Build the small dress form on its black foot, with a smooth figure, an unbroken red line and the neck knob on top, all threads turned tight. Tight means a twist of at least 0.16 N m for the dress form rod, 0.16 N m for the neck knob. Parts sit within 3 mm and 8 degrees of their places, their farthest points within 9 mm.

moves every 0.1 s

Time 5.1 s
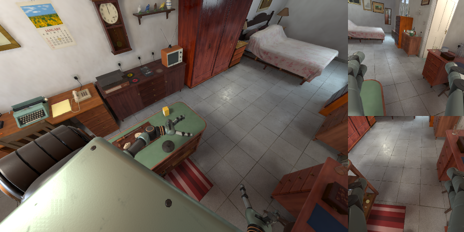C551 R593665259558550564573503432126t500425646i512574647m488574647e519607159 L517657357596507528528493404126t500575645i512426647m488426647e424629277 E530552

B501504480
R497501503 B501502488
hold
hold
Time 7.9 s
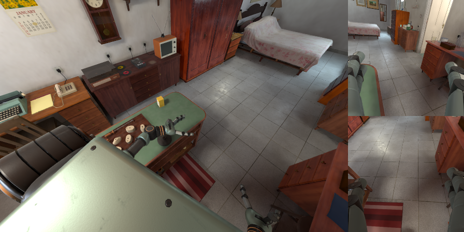C551 R592665259558550564573503432126t500425646i512574647m488574647e519607159 L516656357596507528528493404126t500575645i512426647m488426647e423629276 E530552

hold
hold
L493504501499499501500t500492500i500508500m500508500
L486505502498499504500t500488500i500512500m500512500
L474508503496499508500t500489500i500511500m500511500
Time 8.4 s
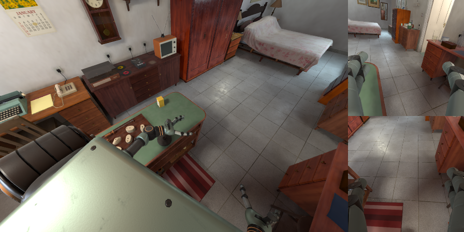C551 R592665259558550564573503432126t500425646i512574647m488574647e519607159 L514657358595510528529492405117t500568646i512433647m488433647e420628276 E530552

L463510504495498512500t500491500i500511500m500511500
L453513505493497515500t500493500i500511500m500511500
L447514505492497516500t500494500i500511500m500511500
L444515506492497517500t500494500i500511500m500511500
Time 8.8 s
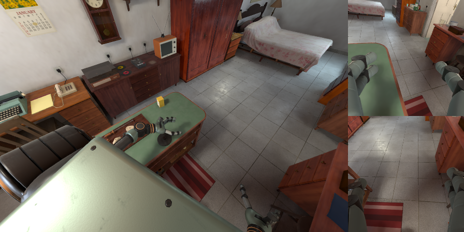C551 R592665259558550564573503432126t500425646i512574647m488574647e519607159 L499661359591528530534490406096t500559646i512445647m488445647e404621278 E530552

L445515506492497518500t500494500i500511500m500511500
L445515506491496518500t500493500i500511500m500511500
L444515506491496518500t500492500i500511500m500511500
L444514506492496518500t500491500i500512500m500512500
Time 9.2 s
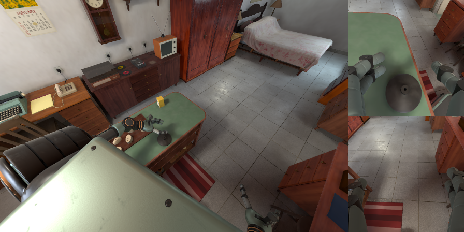C551 R592665259558550564573503432126t500425646i512574647m488574647e519607159 L474667362577556529542488410073t500550646i512460647m488460647e387606284 E530552

L445514507492496518500t500491500i500512500m500512500
L445514507491496518500t500491500i500505500m500505500
L445514506491496518500t500491500i500505500m500505500
L445513506492496519500t500489500
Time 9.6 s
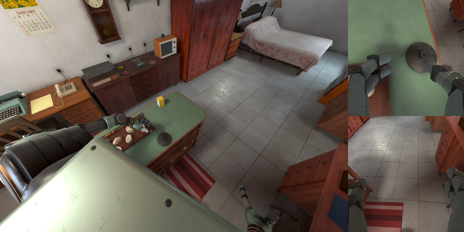C551 R593665259558550564573503432126t500425646i512574647m488574647e519607159 L454671364561575526549489414055t500540646i512469647m488469647e378591292 E530552

L446513506492496518500t500497499i500504499m500504499
L444513506492496519500t500486497i500512497m500512497
L444513506492495519500t500497499i500502499m500502499
L444512506493495519500t500487497i500507498m500507498
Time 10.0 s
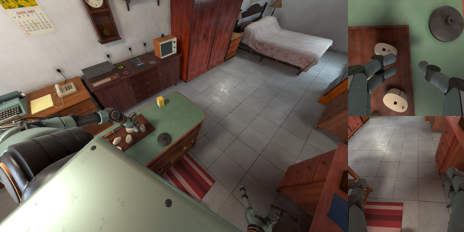C551 R593665259558550564573503432126t500425646i512574647m488574647e519607159 L429677365535592518558494418034t500528644i512477645m488477645e375582298 E530552

L444511506493495519500t500502501i500494501m500494501
L444511506493495519500
L445511506493495518500
L444511504493495519500i500498501m500498501
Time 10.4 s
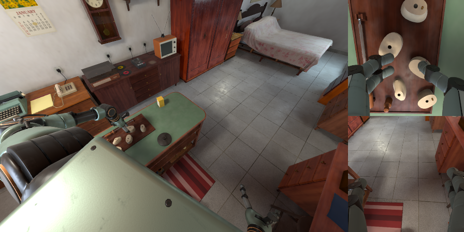C551 R593665259558550564573503432126t500425646i512574647m488574647e520607159 L406680366509599510564502423039t500529645i512472646m488472646e376582299 E530552

L444510504493495519500
L445510504494494519500
L444509504494494519500
L449508504495495517500
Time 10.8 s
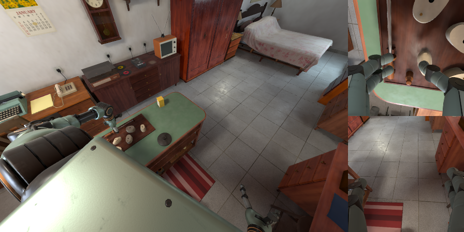C551 R593665259558550564573503432126t500425646i512574647m488574647e520607159 L383683366482598500568512428041t500529645i512472647m488472647e380590299 E530552

L455508504496496515500
L466507503497497512500
L478505503498498508500
L489504503
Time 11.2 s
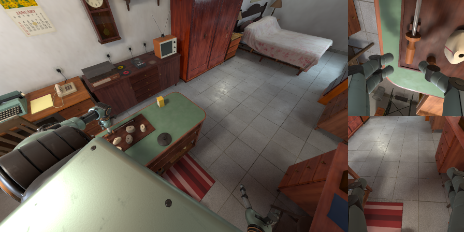C551 R593665259558550564573503432126t500425646i512574647m488574647e520607159 L369685366467594494569520430041t500530645i512472647m488472647e385596301 E530552

hold
hold
hold
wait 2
L497504504
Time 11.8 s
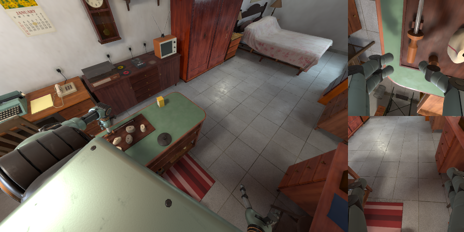C551 R593665259558550564573503432126t500425646i512574647m488574647e520607159 L368685366466594494568521430041t500530645i512472647m488472647e385596301 E530552

L497505504
L497504504
hold
hold
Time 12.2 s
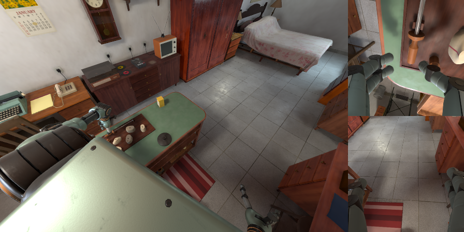C551 R593665259558550564573503432126t500425646i512574647m488574647e520607159 L368686366466594494568521430041t500530645i512472647m488472647e385597301 E530552

L498504501498501501500
L498507500497502503500
L499512500496502504500
L498517500496502504500
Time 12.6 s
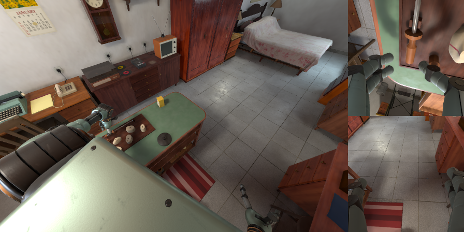C551 R593665259558550564573503432126t500425646i512574647m488574647e520607159 L368687365462592491566520428041t500530645i512472647m488472647e388600302 E530552

L497522500497502503500
L496523501498501503500
L496521502
L496517503t500496500i500504500m500504500
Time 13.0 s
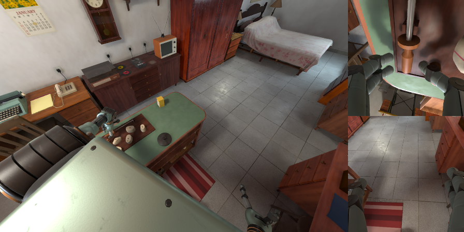C551 R593665259558550564573503432126t500425646i512574647m488574647e520607159 L367696364459590489564520426040t500529645i512472647m488472647e395606304 E530552

L496512503t500495500i500505500m500505500
L497508503i500505500m500505500
Lt500495500i500505500m500505500
L498504503t500495500i500505500m500505500
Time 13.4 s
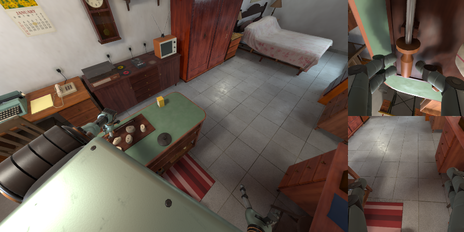C551 R593665259558550564573503432126t500425646i512574647m488574647e520607159 L367697364459590489564520426028t500523645i512478647m488478647e397607305 E530552

Li500505500m500505500
Lt500495500i500505500m500505500
Lt500496500i500505500m500505500
Lt500496500i500505500m500505500
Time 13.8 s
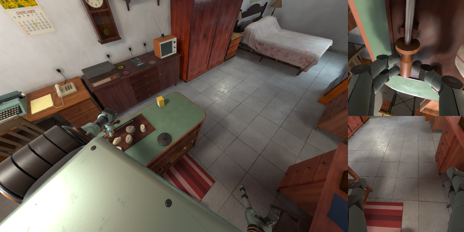C551 R593665259558550564573503432126t500425646i512574647m488574647e520607159 L367697364459590489564520426018t500519645i512483647m488483647e397607305 E530552

Lt500495500i500505500m500505500
Lt500501500i500506500m500501500
Lt500494498i500505498m500506498
Lt500481491i500514493m500515493
Lt500470484i500521489m500523489
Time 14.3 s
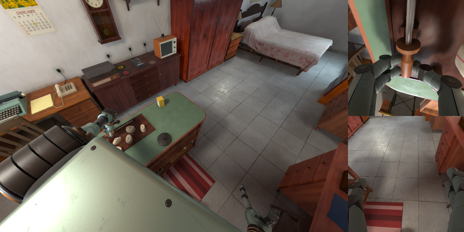C551 R593665259558550564573503432126t500425646i512574647m488574647e520607159 L367697364459590489564520426013t500517645i512487646m488486646e398607305 E530552

Lt500468481i500523488m500525488
hold
Lt500469482i500523488
hold
Lt500470483m500525488
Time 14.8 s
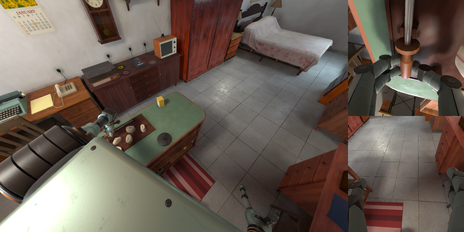C551 R593665259558550564573503432126t500425646i512574647m488574647e520607159 L367698364459590489564520426012t500515644i512487646m488486646e398607305 E530552

R497498502 L498501503
R497492502e517492492 L498495503e490489492
R497484502e517484492 L497486503e491480492
R497476502e518477492 L497478503e489473492
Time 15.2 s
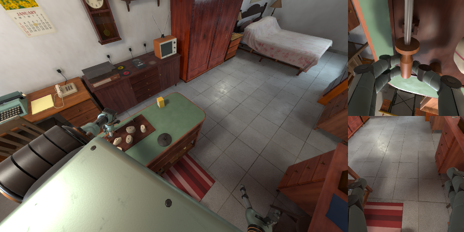C551 R593665259558550564573503432126t500425646i512574647m488574647e519605159 L367697364459590489564520426012t500515644i512487646m488486646e397606304 E530552

R497474502e518477491 L498476503e487471491
R497474502e518477491 L498477503e488472491
R496477503e518478491 L497480503e490474492
R496479503e519479491 L497481503e490474492
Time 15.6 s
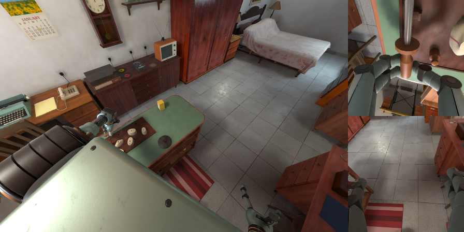C551 R592664259558550564573503432126t500425646i512574647m488574647e519605159 L367696364459590489564520426012t500515644i512487646m488486646e396605304 E530552

R497481503e520480491 L498483503e491476492
R497482502e520480491 L498484503e493476493
R497487502e520482493 L498491504e497481494
L497497504
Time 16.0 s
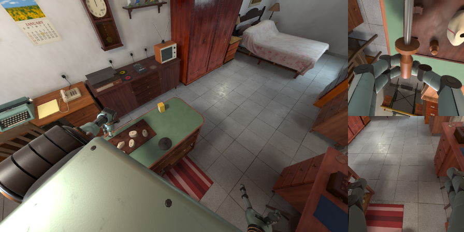C551 R592664259558550564573503432126t500425646i512574647m488574647e519605159 L367696364459590489564520426012t500515644i512487646m488486646e397606305 E530552

hold
hold
hold
hold
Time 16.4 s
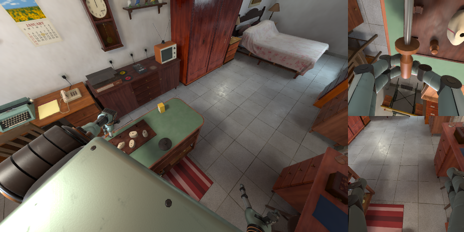C551 R592665259558550564573503432126t500425646i512574647m488574647e519607159 L367697364459590489564520426012t500515644i512487646m488486646e397607305 E530552

L502503503502500498500
L508504503503501495500
L517505501504502491500
L525507500506502488500
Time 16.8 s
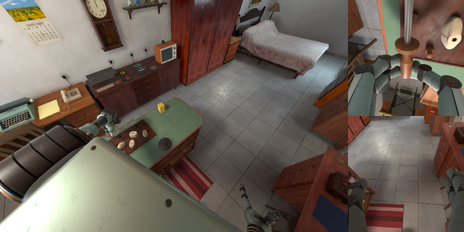C551 R592665259558550564573503432126t500425646i512574647m488574647e519607159 L371698364464593493564519426012t500515644i512487646m488486646e394606302 E530552

L532508500508502485500
L538508500510502483500
L539508499510503482500
L539508498510503482500
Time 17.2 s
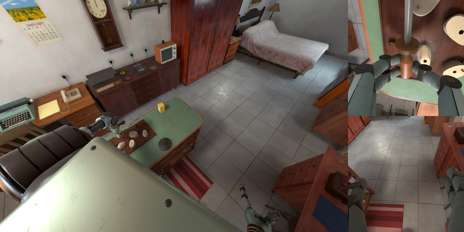C551 R592665259558550564573503432126t500425646i512574647m488574647e519607159 L387700364485599506565514425012t500515644i512487646m488486646e388603295 E530552

L539508499510503482500
L540508499510502482500
L540508498510502482500
L540508498511503482500
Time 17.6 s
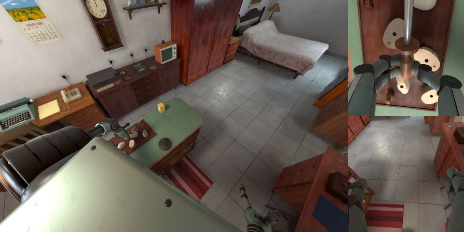C551 R592665259558550564573503432126t500425646i512574647m488574647e519607159 L405703363510597520565508425012t500515644i512487646m488486646e385602289 E530552

L541508497511503482500
L541508497511502483500
L542508496511502483500
L544508495512502483500
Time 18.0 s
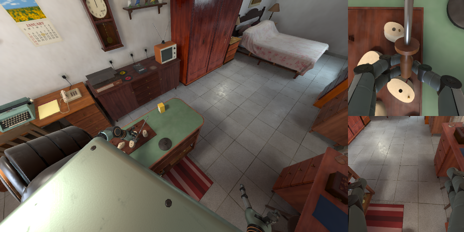C551 R592665259558550564573503432126t500425646i512574647m488574647e519607159 L424705361534588534564505423012t500515644i512487646m488486646e387607282 E530552

L545507495512501483500
L547507494512501483500
L549507494512501483500
L551507493512501483500
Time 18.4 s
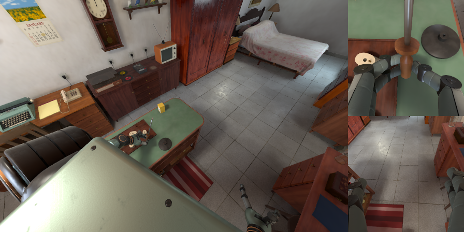C551 R592665259558550564573503432126t500425646i512574647m488574647e518607160 L445706359553570547564503423011t500515644i512487646m488486646e395615275 E530552

L554506492512500483500
L554505493513500484500
L550505493512500486500
L543506494510500488500
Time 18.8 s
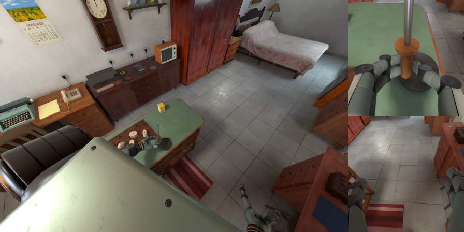C551 R592665259558550564573503432126t500425646i512574647m488574647e518607160 L467706356566548558565502424011t500515644i512488646m488486646e410625270 E530552

L530506496507500491500
L519505498505500494500
L508504499
hold
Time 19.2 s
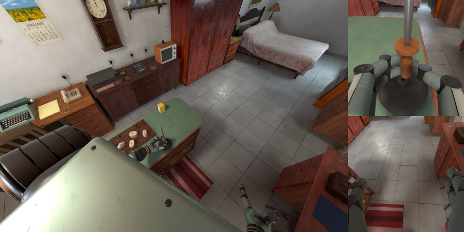C551 R592665259558550564573503432126t500425646i512574647m488574647e518607160 L476707355570537561565502424011t500515644i512488646m488486646e418628270 E530552

hold
hold
L499504501499500501500
L498505502
